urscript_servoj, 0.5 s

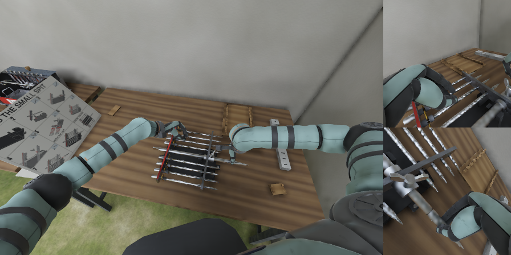R joints 42 66 -69 115 73 -89 115, 365 -281 81, -36 8 -93, 84 -41 -36, 8, tips 12 28 104, 14 48 104, 3 49 105. L joints 54 18 -57 66 99 -41 16, 496 -102 144, -32 -54 -78, -78 62 -11, 3, tips 13 -31 105, 18 -47 105, 3 -47 105. Torso joints 352. Base. Camera 88 -22 680, 63 -17 -75, -25 -97 1
servoj([0.7405, 1.1590, -1.2075, 2.0128, 1.2670, -1.5584, 2.0090]) # right
rq_move(229) # right
set_thumb([0.012, 0.028, 0.104]) # right
set_index([0.014, 0.048, 0.104]) # right
set_middle([0.003, 0.049, 0.105]) # right
servoj([0.9449, 0.3143, -0.9985, 1.1568, 1.7223, -0.7235, 0.2735]) # left
rq_move(245) # left
set_thumb([0.013, -0.031, 0.105]) # left
set_index([0.018, -0.047, 0.105]) # left
set_middle([0.003, -0.047, 0.105]) # left
set_torso([0.352])
set_base([0.000, 0.000, 0.0000])

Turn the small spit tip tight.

servoj([0.7392, 1.1584, -1.2085, 2.0093, 1.2750, -1.5557, 2.0024]) # right
rq_move(219) # right
set_thumb([0.012, 0.025, 0.104]) # right
set_index([0.014, 0.050, 0.105]) # right
set_middle([0.003, 0.051, 0.105]) # right
servoj([0.9448, 0.3151, -0.9989, 1.1588, 1.7212, -0.7231, 0.2752]) # left
set_thumb([0.013, -0.031, 0.104]) # left
set_index([0.017, -0.048, 0.105]) # left
set_middle([0.003, -0.047, 0.106]) # left
